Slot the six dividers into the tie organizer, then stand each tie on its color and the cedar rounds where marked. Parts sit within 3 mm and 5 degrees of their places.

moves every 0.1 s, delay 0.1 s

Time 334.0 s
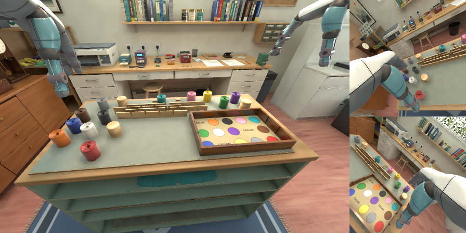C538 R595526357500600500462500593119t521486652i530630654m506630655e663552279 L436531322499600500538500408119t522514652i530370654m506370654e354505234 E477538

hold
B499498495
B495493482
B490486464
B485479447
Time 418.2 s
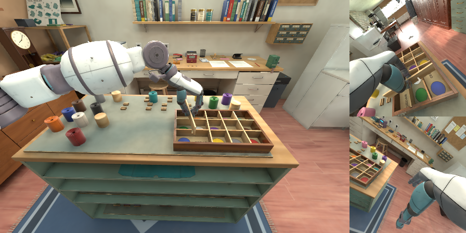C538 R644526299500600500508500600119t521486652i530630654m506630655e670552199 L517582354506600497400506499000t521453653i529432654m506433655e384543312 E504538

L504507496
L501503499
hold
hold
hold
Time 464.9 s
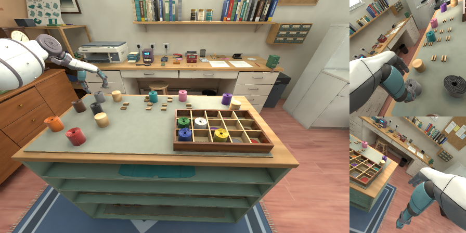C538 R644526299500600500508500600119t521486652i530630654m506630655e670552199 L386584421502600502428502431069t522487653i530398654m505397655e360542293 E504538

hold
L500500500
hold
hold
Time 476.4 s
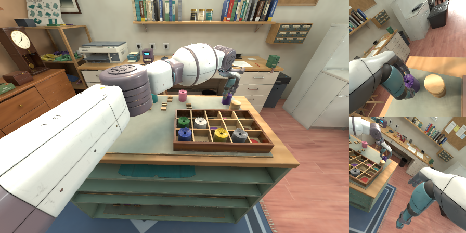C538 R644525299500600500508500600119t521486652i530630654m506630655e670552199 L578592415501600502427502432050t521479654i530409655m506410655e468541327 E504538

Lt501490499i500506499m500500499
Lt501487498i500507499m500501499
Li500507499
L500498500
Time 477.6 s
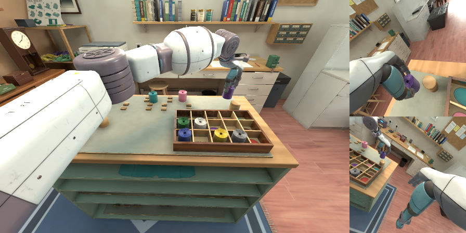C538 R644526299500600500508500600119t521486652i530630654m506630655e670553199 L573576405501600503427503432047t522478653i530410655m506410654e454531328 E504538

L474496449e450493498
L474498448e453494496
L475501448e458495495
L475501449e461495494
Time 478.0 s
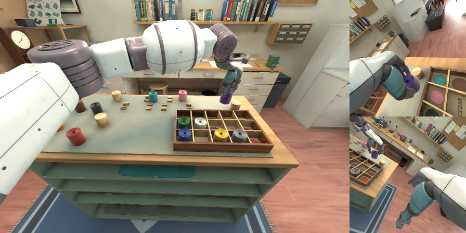C538 R644526299499600500508500600119t521486652i530630654m506630655e670553199 L562573385502600503427503432047t522478653i530410655m506410654e433527328 E504538

L474502449e463496493
L474503451e464497492
L478504456e472498493
L482506463e477500494
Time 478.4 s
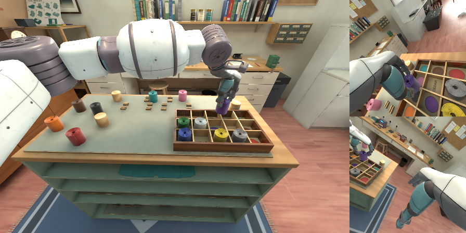C538 R644526299499600500508500600119t521486652i530630654m506630655e670553199 L552574364502600503427503432047t522478653i530410655m506410654e417526325 E504538

L488510475e484502496
L494510487
L498507495
hold
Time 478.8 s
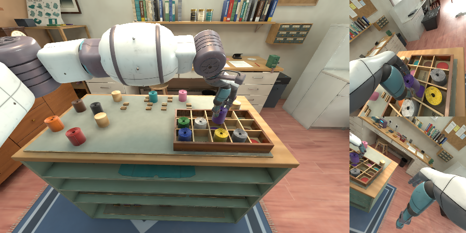C538 R644525299500600500508500600119t521486652i530630654m506630655e670552199 L546576353502600502427503432047t522478653i530410655m506410654e410526323 E504538

hold
L500500500
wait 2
L499508500499500499500t500492499i499507498
L498518499499500498500i499506499
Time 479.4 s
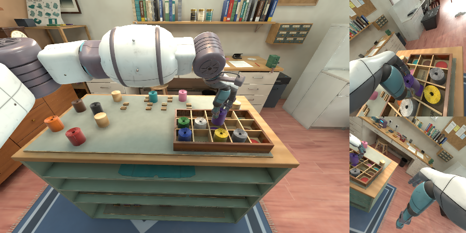C538 R644525299500600500508500600119t521486652i530630654m506630655e670552199 L546577353501600502427502432047t522478653i530410655m506410654e410526323 E504538

L497527500t499493500m500502500
L498529500t500494499i500505499
L500525500e500512501
L501517500e499506500
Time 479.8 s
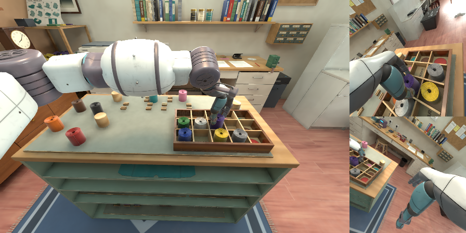C538 R644525299500600500508500600119t521486652i530630654m506630655e670552199 L545586352503600501427503432048t521478653i530410655m506410655e409533323 E504538

L500507500m501501499
L500502500
Lm500501500
L500502501t501494500
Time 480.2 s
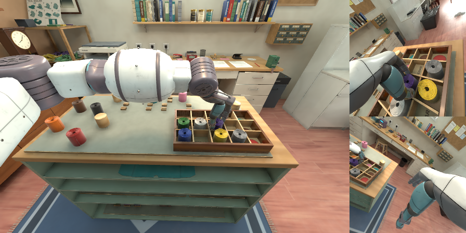C538 R644526300500600500508500600119t521486652i530630654m506630655e670553200 L546591353503600501427503432048t521478653i530410655m506410654e409535324 E504538

hold
hold
hold
L500501500t500497500i500502500m500501500
L500500500t500500499i500501500m501500500
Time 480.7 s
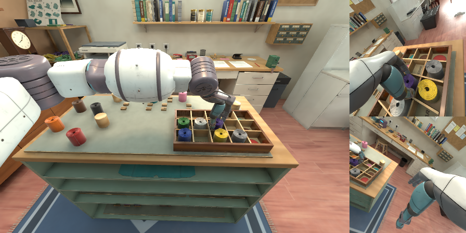C538 R644526300500600500508500600119t521486652i530630654m506630655e670553200 L545591353503600500427502432048t521478653i530410655m506410655e409535324 E504538

Lt500501500i500499500m500499500
Lt500501500
Lt500501500i500499500m500498500
Lt500502500i500499500m500498500
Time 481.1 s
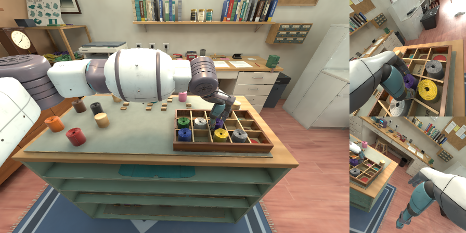C538 R644526300500600500508500600119t521486652i530630654m506630655e670553199 L546591352503600500427503432051t521480653i530409655m506409655e409535323 E504538

Lt500506500i500494500m500495500
L500497500t500509500i500490500m500490500
L499490500t500510500i500491500
L497482500t501505500
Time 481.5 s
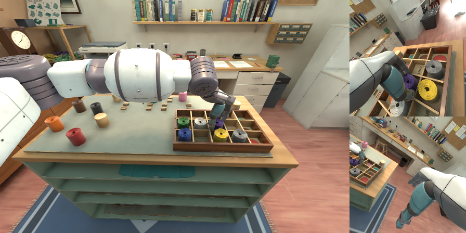C538 R644526300500600500508500600119t521486652i530630654m506630655e670553199 L545591352503600501427503432062t521485653i530403655m506403655e409535323 E504538

L483478501500501500500t501499501
L466478501t500496501e469489488
L451484502t500497500e453492481
L444490502500501500500e449498477
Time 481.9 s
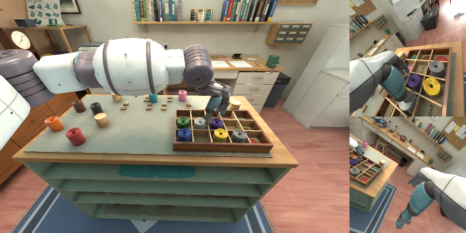C538 R644526299499600500508500600119t521486652i530630654m506630655e669553199 L539583353503600501426503433070t522488654i530398655m506398655e402531321 E504538

L442496502e448503474
L442500502e450504472
L443500502500501500500e451503469
L443499502e453504467
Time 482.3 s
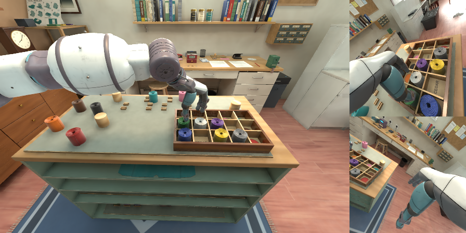C538 R644526299499600500508500600119t521486652i530630654m506630655e670553199 L516580353503600501426503433068t522487653i530398655m506398655e382531311 E504538

L442500502500501501500e456505466
L442500502499501501500e459505465
L442500503e461503463
L443500502e463505462
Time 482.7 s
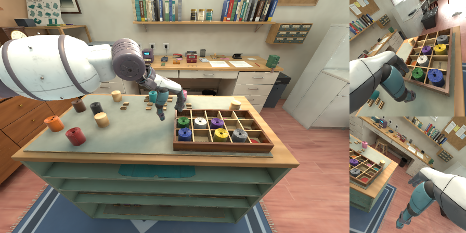C538 R644525299499600500508500600119t521486652i530630654m506630655e670552199 L493580354503600502424504435068t522487653i530398655m506398655e363533296 E504538

L443500502500501501500e465505461
L442501502e468506461
L442499503500501501500e470503460
L442500502e474505462
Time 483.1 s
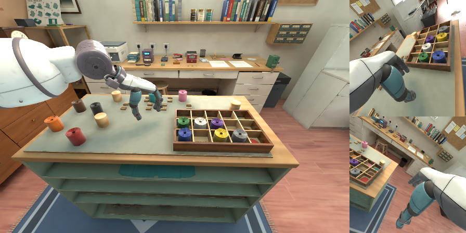C538 R644526299500600500508500600119t521486652i530630654m506630655e670552199 L469580355503600502424504436068t522487653i530398655m506398655e349535280 E504538

L443499502500501500500e477503462
L443500502
L442499502500501501500
L442502501499501501500
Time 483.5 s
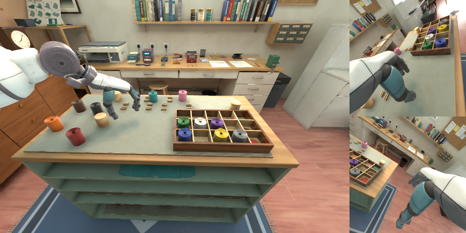C538 R644526299500600500508500600119t521486652i530630654m506630655e670553199 L446580356503600502423504437068t522487653i530398655m506398655e339537264 E504538

L442500502
L443500502
L443500502500501501500
L442500502
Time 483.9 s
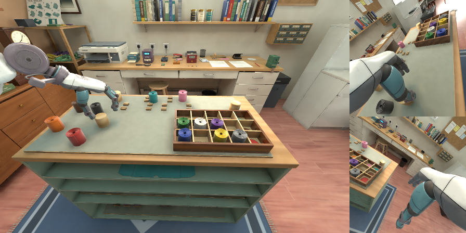C538 R644526300500600500508500600119t521486652i530630654m506630655e670553199 L423580357503600501422503437068t522487653i530398655m506398655e333539251 E504538

L442500502500501501500
L442500502
L443500502
L442501502500501501500
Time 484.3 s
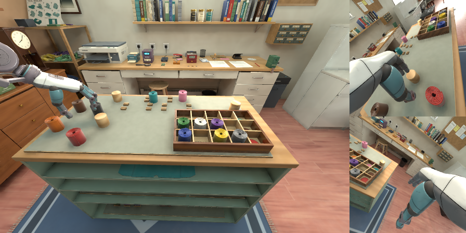C538 R644526300500600500508500600119t521486652i530630654m506630655e670553199 L399580358503600502421503439068t522487653i530398655m506398655e329540242 E504538

L443501502
L444504501
L450507502
L458510502500501501500
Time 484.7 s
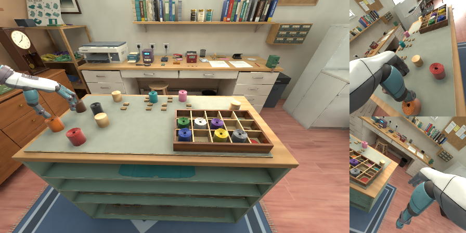C538 R644526300500600500508500600119t521486652i530630654m506630655e670553199 L376580359503600502420503440068t522487653i530398655m506398655e328540236 E504538

L473514501
L486514500
L495510500
hold
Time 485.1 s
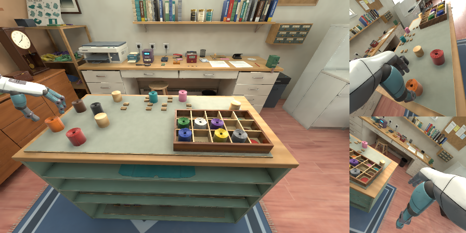C538 R644526300500600500508500600119t521486652i530630654m506630655e670553199 L364585359503600502420503441068t522487653i530398655m506398655e328541235 E504538

hold
hold
hold
L501507500499500500500t500497500i500503500m500504500
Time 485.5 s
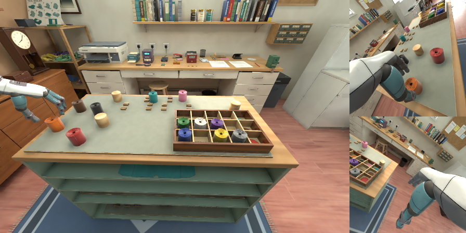C538 R644526300500600500508500600119t521486652i530630654m506630655e670553199 L363586359502600502420503440068t522487653i530398655m506398655e328541235 E504538

L501514500t500495500i500505500m500506500
L500516501499500500500
L499512501t500496500i500505500m500506500
L500507500t500496500i500505500m500506500
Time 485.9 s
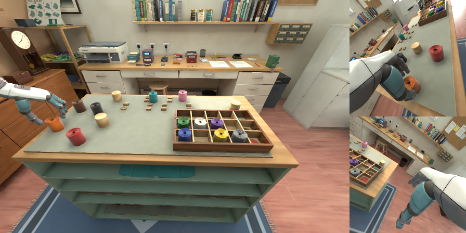C538 R644526300500600500508500600119t521486652i530630654m506630655e670553199 L363591359502600501420502440059t522482653i530403655m506404655e328542235 E504538

Lt500496500i500505500m500506500
Lt500496500i500506500m500506500
Lt500496500i500506500m500506500
Lt499501500i500506500m500501499
